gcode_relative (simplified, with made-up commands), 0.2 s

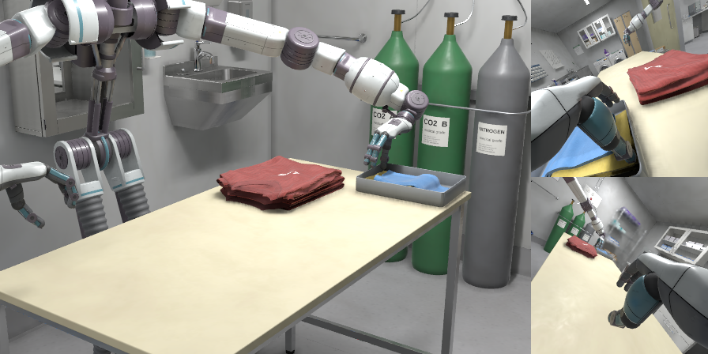R 576 -609 183, 17 46 -87, 30 81 50, 60, tips 21 18 153, 30 98 155, 6 98 155. L 694 548 74, -9 -34 -93, -19 93 -32, 111, tips 21 8 153, 30 -124 155, 6 -124 155. Base. Camera 2035 -1505 764, -64 71 -29, 74 67 0

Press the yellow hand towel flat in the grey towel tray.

T1 G91 G1 X0.0 Y0.0 Z0.0 A0.0 B0.0 C0.0 S60.0
T2 G91 G1 X0.0 Y0.4 Z-3.0 A0.0 B0.0 C0.0 S111.6
